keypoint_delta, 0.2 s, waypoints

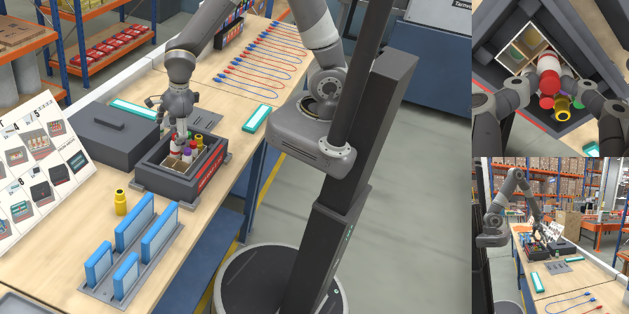R -99 804 1117, -2 100 3, -39 -4 92, 21, tips 0 -24 175, 30 96 176, 0 20 177, -30 95 176. Base. Camera 965, 7 61 79, 99 -12 0

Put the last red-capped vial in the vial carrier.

R500505500494500513505501486t500509497i500500500m500489496r500500500 B500500500
